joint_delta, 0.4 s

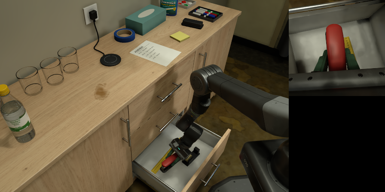R joints 66 113 44 63 35 -159, 330 -402 230, 50 13 -86, 54 -82 19, 36. Torso joints 336. Camera 539 345 1394, -7 -74 -67, -100 10 -1

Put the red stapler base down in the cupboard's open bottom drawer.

R500495506502499498464 T455
